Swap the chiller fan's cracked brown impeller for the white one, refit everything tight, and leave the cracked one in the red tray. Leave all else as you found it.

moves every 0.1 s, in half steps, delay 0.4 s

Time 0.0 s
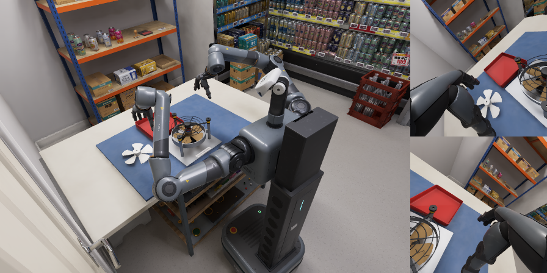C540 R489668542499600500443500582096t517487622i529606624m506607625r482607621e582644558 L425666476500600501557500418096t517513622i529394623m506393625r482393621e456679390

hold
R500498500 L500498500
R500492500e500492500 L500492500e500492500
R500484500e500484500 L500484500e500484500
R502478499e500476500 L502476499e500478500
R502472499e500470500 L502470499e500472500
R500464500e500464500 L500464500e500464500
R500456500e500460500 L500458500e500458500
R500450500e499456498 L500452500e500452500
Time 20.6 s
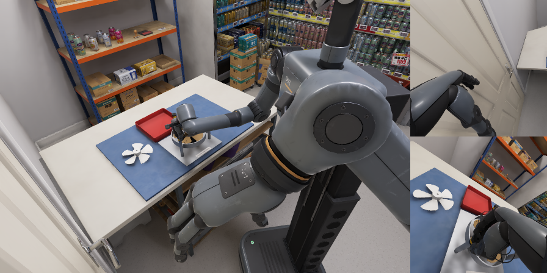C540 R459696484501600500459500591020t517527624i525563625m506563625r487540567e554665487 L501582297500600500599500512096t517513622i529394623m506393625r482393621e591594284

R500500500500434500500t502523492m500489496r500500497
R502500499500414500500t503524491i499488496m500488495r500500497
R503500497498406501500t503527489i499487495r500500497
R503500497497406500500t503529488i499485495m500486494e534454584
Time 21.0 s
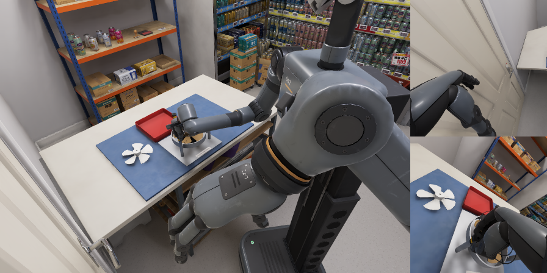C540 R459696484501600500453501588017t517530623i525564624m506563624r487540563e556665488 L501582296500600500599500512096t517513622i529394623m506393625r482393621e591594284

R502502496497406500500r500501498
R503502495498408501500
R505502496497408500500
R505502496499410498500t505528488r500501499
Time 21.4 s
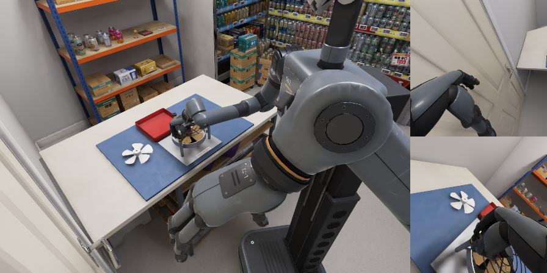C540 R459696484501600500412500548015t517531623i525563624m506563624r487540559e565660503 L501581297500600500599500512096t517513622i529394623m506393625r482393621e591594284

R505502496499426498500
R506502498499444498500
R505502496499468498500
hold
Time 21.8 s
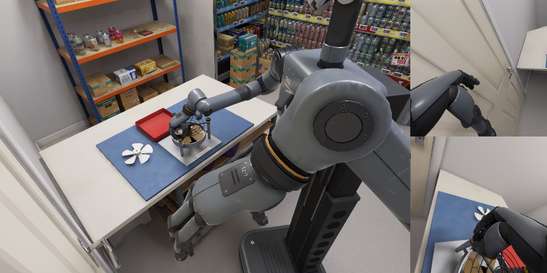C540 R459695484500600500402500480015t515532623i525563624m506564624r487541558e567646520 L501581297500600500599500512096t517513622i529394623m506393625r482393621e591594284

hold
R506502495499500498500
hold
Rt506528489m500485493r500501500
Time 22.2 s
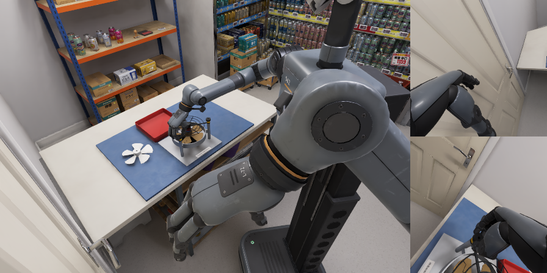C540 R459695484500600501419500441015t515531623i525563624m506563624r487542557e561635528 L501582297500600500599500512096t517513622i529394623m506393625r482393621e591594284

R505502493500498497500
R506502495500480497500
R506502495500456497500
R507504496500434497500
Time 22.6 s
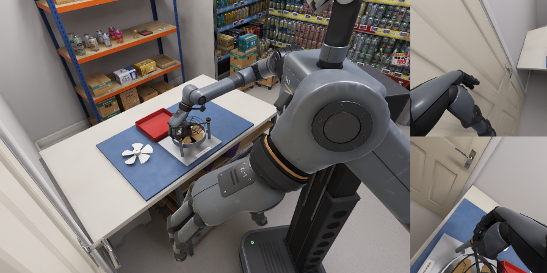C540 R459695484499600500420499441015t515531623i525563624m506564624r487542557e561635528 L501581297500600500599500512096t517513622i529394623m506393625r482393621e591594284

R507502496499416498500
R507500496499408498500t507529489
R507500496499406498500
R509500498499406498500
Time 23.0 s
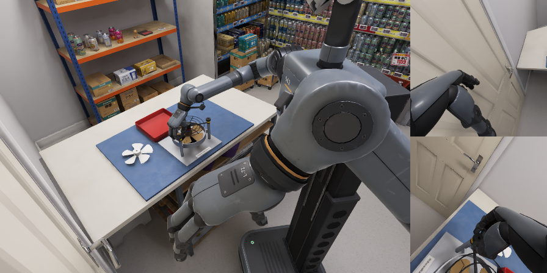C540 R459695484500600500426500432015t516531623i525563624m506563624r486543557e558632529 L501581297500600500599500512096t517513622i529394623m506393625r482393621e591594284

R510498499500406497500
R510498499500406497500
R508498501500408497500
R510498502502422499500 L506498500
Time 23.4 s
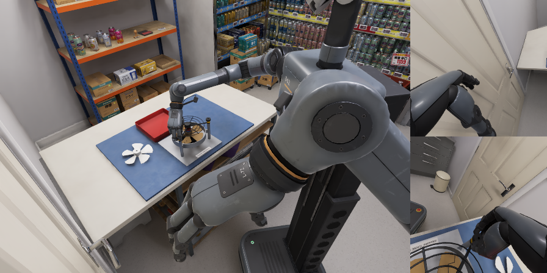C540 R459695484499600500488500401015t517531623i525562624m506563624r486543557e544631525 L501582297500600500599500512096t517513622i529394623m506393625r482393621e591594284

R511498504502442499500t503523492i499490496m500490496
R511498504503468497500t501508498i500496499m500497499
Rt500500499i500501500m500501500
Rt500499500i500502500m500501500
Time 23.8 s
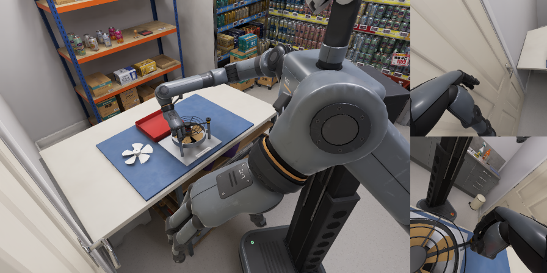C540 R459696484499600499547500412015t517530624i525562624m506562624r486543557e528630516 L501582297500600500599500512096t517513622i529394623m506393625r482393621e591594284

Rt501500500i500503500m500502500
Rt501500500i500503501m500502500
R499500498t501497499i501506500m500506499r500499501
Rt501496499m500505500r500499505
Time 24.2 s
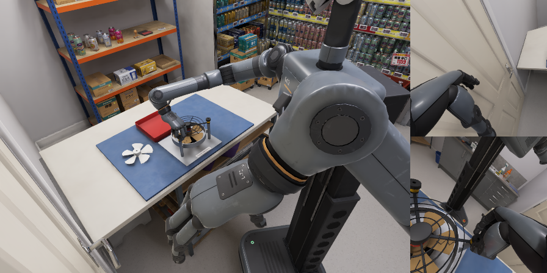C540 R459695484500600500575500433018t517528624i525562624m506563624r486543557e523630512 L501582296500600500599500512096t517513622i529394623m506393625r482393621e591594284

R499500498500498500500t500497500i500504500r500497506 L500502497
Rr500498507
Rt499500500r500499505
Rm500501500 L501498502
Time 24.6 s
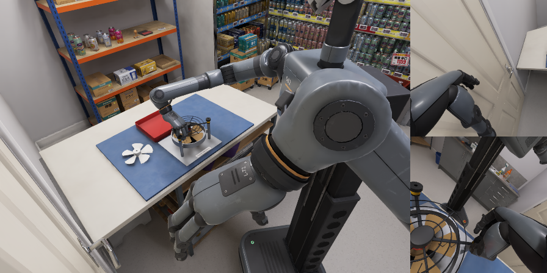C540 R460695484500600500574500433024t517525624i525566625m506566624r486543557e523630512 L501581297500600500599500512096t517513622i529394623m506393625r482393621e591594284

Rt500501500r500500502
hold
hold
R499500496500524500500
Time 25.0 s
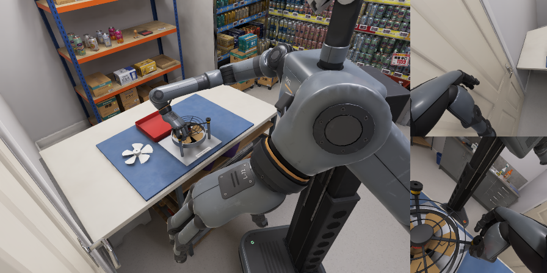C540 R460695484500600500575500434031t517522624i526570625m506569624r487540565e523630512 L501582297500600500599500512096t517513622i529394623m506393625r482393621e591594284

R498500494500552500500
R497500497500576500500e546502540
R499500498500594500500
R502500499500604500500
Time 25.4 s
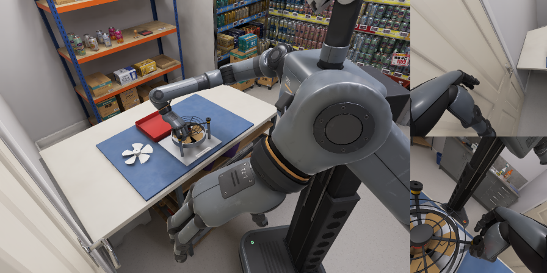C540 R460695484500600500574500432030t517523624i526570625m506570624r487540567e523630512 L501582297500600500599500512096t517513622i529394623m506393625r482393621e591594284

R502500499500606500500
R500500497500604500500
R500500497500604500500
R500502497501602502500
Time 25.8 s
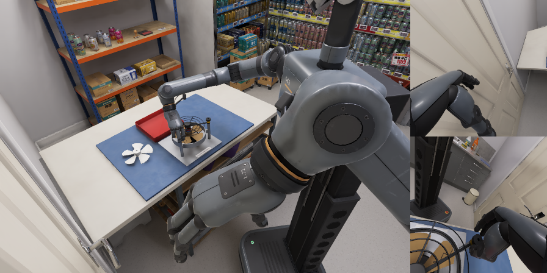C540 R459696483501600501522500402031t517523624i526570625m506570624r487540567e532631519 L501582297500600500599500512096t517513622i529394623m506393625r482393621e591594284

R500502497501598502500e566514511
R499500496500596503500
R496498495500598503500e553574464
R495498497501600502500
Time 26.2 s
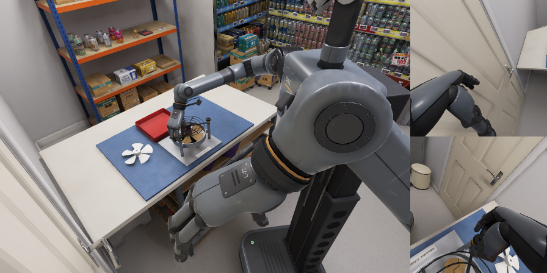C540 R459695484502600501447502415031t517523624i526570625m506570624r487540567e550630528 L501581297500600500599500512096t517513622i529394623m506393625r482393621e591594284

R494498500501604502500
R496498501504604502500
R496498501504606502500
R497500503503606500500
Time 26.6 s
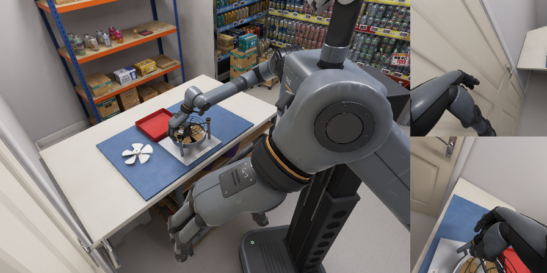C540 R459695483501600499404501472031t517523624i526570625m506570624r487540567e563638526 L501581297500600500599500512096t517513622i529394623m506393625r482393621e591594284

R497500503503606500500t500501500i500499500
R498498501503592500500t500505500i500495500m500496500
R499498498504572499500
R500500500503544497500t500505500i499495500m500496500
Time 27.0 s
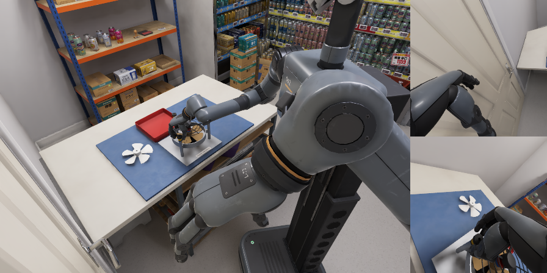C540 R458695484501600499408501539031t517523624i526570625m506570624r487540567e564656509 L501581297500600500599500512096t517513622i529394623m506393625r482393621e591594284

R500500500502518499500t500499500i499495500m500496500
Ri499495500m500496500
Ri499494500m500495500
R502500499500482500500t500503499i500498499m500500499e511494522
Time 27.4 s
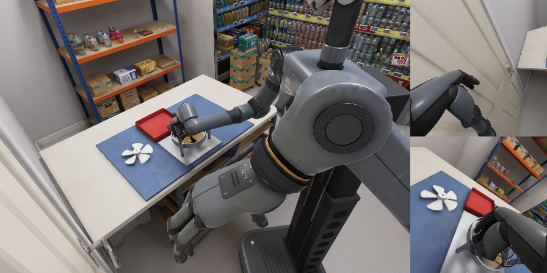C540 R458695484500600500456500590023t517527624i525566625m506567624r487540567e555663492 L501582296500600500599500512096t517513622i529394623m506393625r482393621e591594284

R503500497500458500500t501511498i500496498m500497498r500500498
R503500497500432500500t501517496i499493497m500494497r500500497
R503500497500410500500t501518495i499490497m500492497r500500497
R503500497499398498500r500500497e546456592
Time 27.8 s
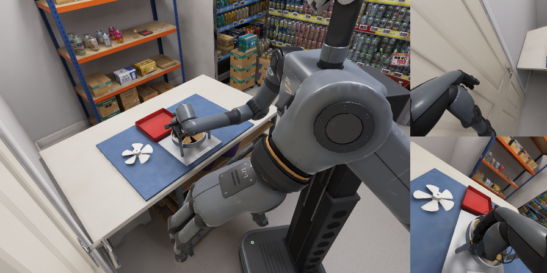C540 R458695484500600500458500591020t517525624i525561625m506563625r487540567e553664490 L501581297500600500599500512096t517513622i529394623m506393625r482393621e591594284

R504500499497394500500m500491497r500500497
R504500499497394500500r500500497
R504502499497396500500r500500497
R504502499497398500500
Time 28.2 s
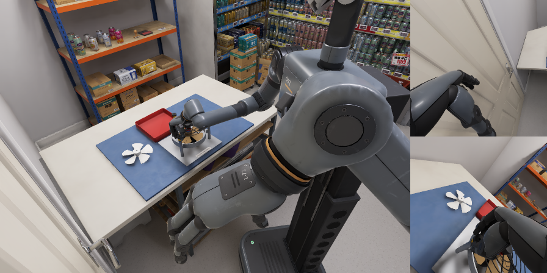C540 R458695484501600501416500555016t518530623i525561624m506564624r487540564e561660502 L501582296500600501599500512096t517513622i529394623m506393625r482393621e591594284

R503502500497398500500r500501497
R504502502497400500500
R503502503497404500500
R500500503499404498500r500501499
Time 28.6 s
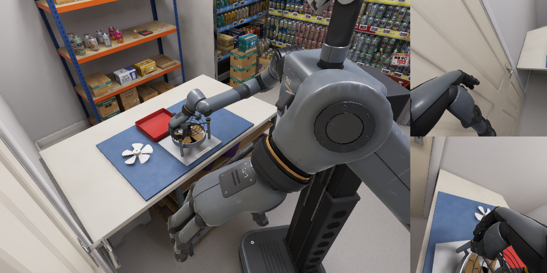C540 R459695483501600501402501481015t517530623i525560624m506564624r487540560e565646520 L501581297500600500599500512096t517513622i529394623m506393625r482393621e591594284

R500498503499400498500
R498498501497396500500
R498498501497394500500
R497498503497394500500
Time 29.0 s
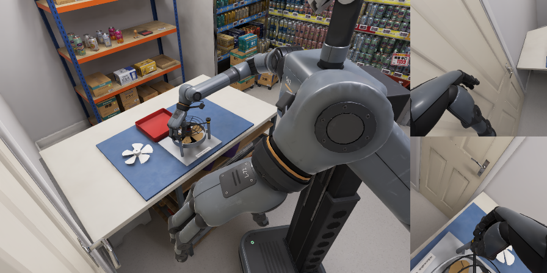C540 R459695483500600501440501420015t517530623i525559624m506563624r487541557e555629531 L502581297499600500599500512096t517513622i529394623m506393625r482393621e591594284

R497498500500396500500
R497496500500402500500
R497496500500420500500
R497498497502446499500t500509498i500496499m500495499r500501500
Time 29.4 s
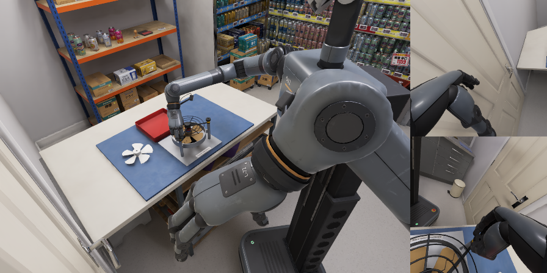C540 R460695484500600500513500401015t518530623i525559624m506563624r487542557e539629524 L501581297499600500599500512096t517513622i529394623m506393625r482393621e591594284

R499496496502474499500t500501500i500499500m500499500r500501500
Rt500499500i500501500m500501500r500499500
Rt499499500i500501500m500502500r500499500
Rt499499500i500502500m500503500
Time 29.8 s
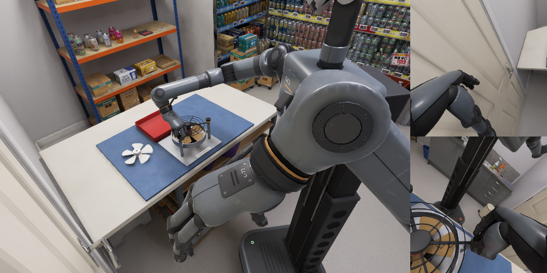C540 R459695484500600499570500429015t518530623i525559624m506563624r487542557e525629514 L501582297500600500599500512096t517513622i529394623m506393625r482393621e591594284

Rt499498500i500503500m500503500
Rt499495500i501509500m500504500r500499503
Ri501509500m500504500r500499505
Rt499497499i501506500r500500506
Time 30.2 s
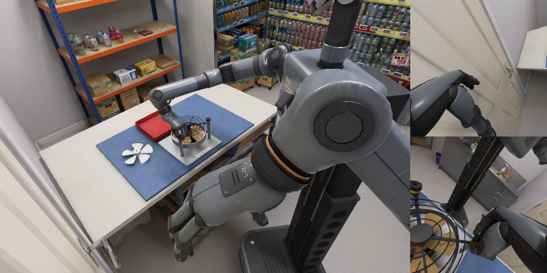C540 R460695484501600500575499434019t518527624i525561625m506564624r487542557e522629512 L501581297500600500599500512096t517513622i529394623m506393625r482393621e591594284

Rt499500500r500499506
Rt499501500r500500505
hold
Rt500501500
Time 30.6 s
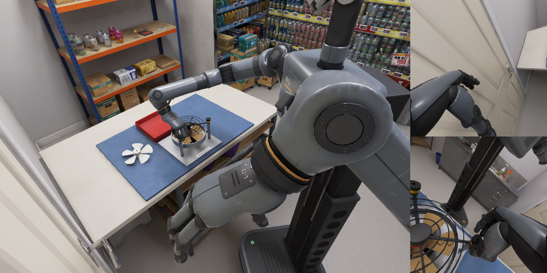C540 R459695483501600500575500434031t518522624i526570625m506569624r487541561e522629512 L501582297500600500599500512096t517513622i529394623m506393625r482393621e591594284

hold
hold
R500502500500524500500
R500502500500550500500
R500500500500576500500e548502543
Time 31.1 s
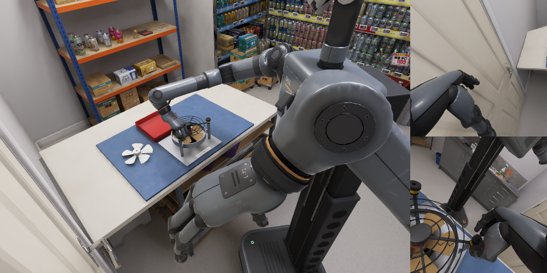C540 R459695483501600500575500434031t517523624i526570625m506570624r487541566e522629512 L501582297500600500599500512096t517513622i529394623m506393625r482393621e591594284

R502500499500594500500
R502500499500602500500
R502500499500604500500
R500500497500604500500
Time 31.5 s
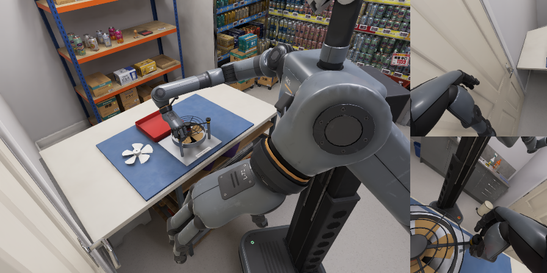C540 R459695483501600500556500417031t517523624i526570625m506570624r487541566e525629514 L501582296500600500599500512096t517513622i529394623m506393625r482393621e591594284

R500502497501604502500
R500502494501602502500e576508523
R500502494500596500500e571534502
R499500496500596503500
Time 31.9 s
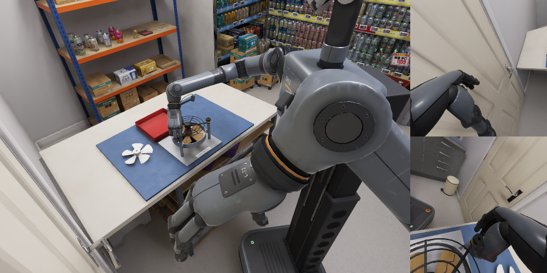C540 R459695484501600501483501402031t517523624i526570625m506570624r487541566e541629525 L501581297500600500599500512096t517513622i529394623m506393625r482393621e591594284

R497498497500598503500e556572464
R496498498501600502500
R494500500503604500500
R494498500504606502500
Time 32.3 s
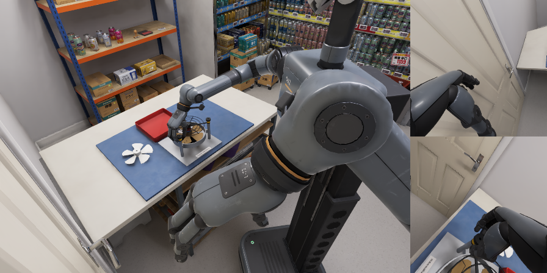C540 R459695484502600500420502439031t517523624i526570625m506570624r487541566e557631530 L501581297500600500599500512096t517513622i529394623m506393625r482393621e591594284

R496498501504606502500
R497500503503604500500
R497500503503604500500t500501500i500499500m500499500
R498498501503592500500t500505500i500495500m500495500
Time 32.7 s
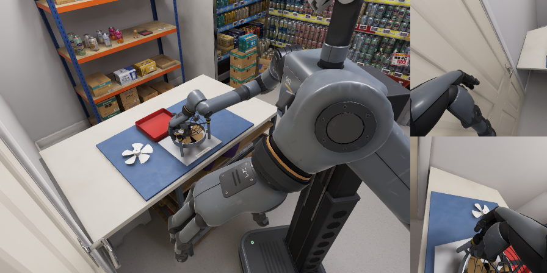C540 R459695484501600499401501511031t517523624i526570625m506570624r487541566e565648519 L502581297500600500599500512096t517513622i529394623m506393625r482393621e591594284

R499498498503572500500e453518437
R502500499503544497500t500505500i500495500m500495500
R502500499502518499500t500499500i500495500m500495500
Ri500495500m500495500
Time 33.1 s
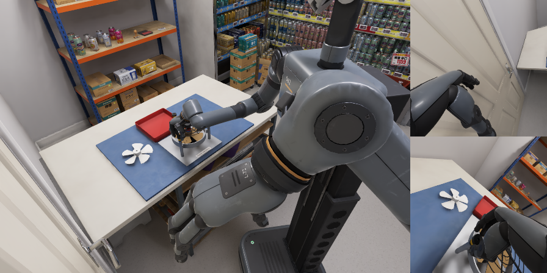C540 R458695484500600499436501577030t517524624i526570625m506570624r487541566e559661499 L501581297500600500599500512096t517513622i529394623m506393625r482393621e591594284

Ri499495500m500500499
R500500500502482499500i499495500
R500500497502458499500t500503499i500499499m500498499
R502500496500432500500t501509498i500497498m500494499r500500499
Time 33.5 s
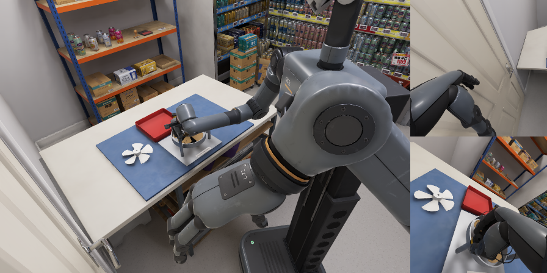C540 R458695484500600500459500591021t517527624i525563625m506564625r487541566e553663490 L501582296500600500599500512096t517513622i529394623m506393625r482393621e591594284

R503500497497410500500t501514497i500494498m500492498r500500497e550470581
R504500499497400500500t501516496i499492497m500492497
R504500499498396501500t501517495i499491497m500491496r500500497
R504502499498394501500r500500497e521430591
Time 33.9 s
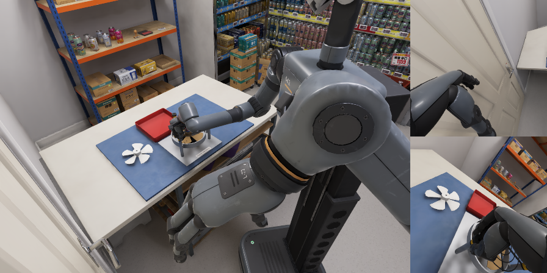C540 R458695484501600500441500580019t517526623i525561625m506563624r487541566e555663494 L501582296500600500599500512096t517513622i529394623m506393625r482393621e591594284

R504502499497394500500
R506502500497396500500m500491497r500500497
R504502502497398500500
R504502502499404498500r500501497
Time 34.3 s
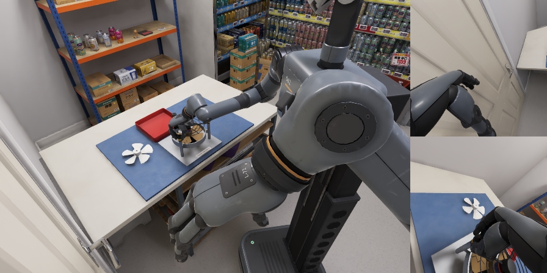C540 R458695484501600500402500519015t518529623i525560624m506562624r487541563e565654511 L502581297500600500599500512096t517513622i529394623m506393625r482393621e591594284

R503502503499406498500e442446516
R501502504499404498500
R500500503497398500500r500501498
R498498504497394500500
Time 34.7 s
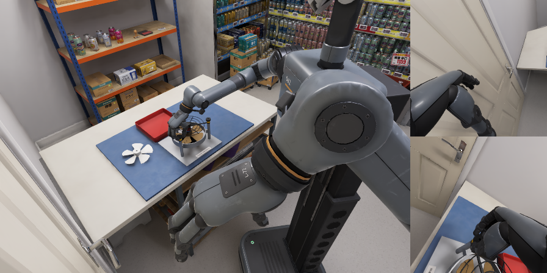C540 R459695483500600501416501445015t517529623i525560624m506562624r487541560e561635528 L502581297499600500599500512096t517513622i529394623m506393625r482393621e591594284

R498498504497394500500
R497498503499394498500
R497498503499394498500
R497498503500402500500
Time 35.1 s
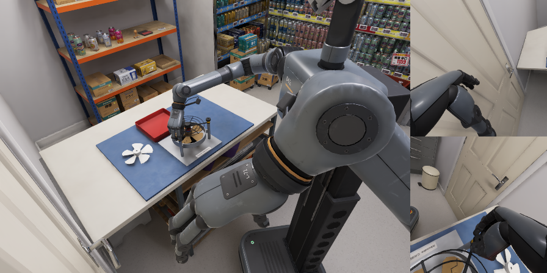C540 R459695483500600501474501403015t518529623i525559624m506562624r487542557e548628528 L502582296499600500599501512096t517513622i529394623m506393625r482393621e591594284

R496498501500422500500t499516496m500490496
R497498500502448499500t499509498i500496499m500495498
R499498498502476499500t500501500i500499500m500499500
R499498498500492500500t500499500i500501500m500501500
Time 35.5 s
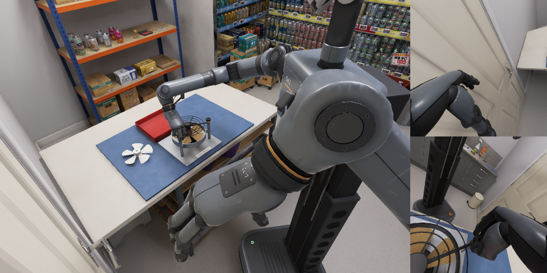C540 R460695484500600499550499413015t518529623i525560624m506562624r486543556e530629518 L501581297499600500599500512096t517513622i529394623m506393625r482393621e591594284

Rt500499500i500501500m500502500
Rt500499500i500502500m500502500
Rt500498500i500502500m500503500
Rt499495500i501508500m500506500r500499503
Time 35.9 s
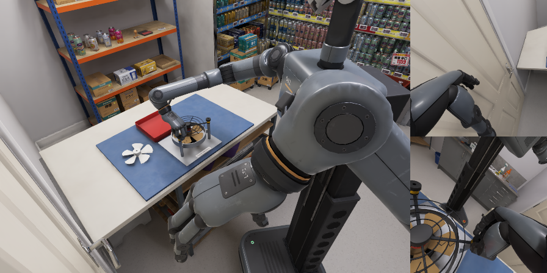C540 R460695484500600500574499433018t518527624i525560625m506563625r486543556e522629512 L501581297500600500599500512096t517513622i529394623m506393625r482393621e591594284

Rt499494500r500499505
Rt499497500r500500506
Rt499501500r500499506
Rr500499505
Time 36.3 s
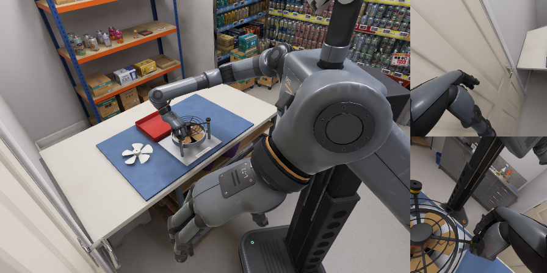C540 R459695484500600500575500434023t518525624i525563625m506566625r486542556e522629512 L501581297500600500599500512096t517513622i529394623m506393625r482393621e591594284

hold
hold
R500500500500524500500r500500501
R499500498500552500500
